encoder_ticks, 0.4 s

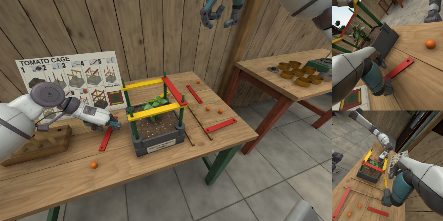R joints 118 77 -46 95 121 -100 -41, 602 -482 393, 0 0 -100, 34 94 0, 24, tips 24 28 133, 25 89 135, 9 55 92. L joints 104 35 -72 97 103 -68 -73, 709 -22 22, 20 -16 -97, 54 84 -3, 23, tips 24 -28 133, 25 -89 135, 9 -54 93. Torso joints 280. Base. Head -32 43. Camera 248 -44 494, 62 -39 -68, -53 -85 0
3393,2925,1524,3128,3421,908,1587,24,24,28,133,25,89,135,9,55,92,3226,2445,1229,3152,3219,1270,1212,23,24,-28,133,25,-89,135,9,-54,93,280,0,0,2048,1681,2539

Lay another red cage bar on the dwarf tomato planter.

3393,2924,1524,3127,3420,908,1587,23,24,27,133,25,89,135,9,55,92,3214,2444,1215,3144,3212,1288,1195,24,24,-28,133,25,-90,135,9,-55,92,280,0,0,2048,1682,2539
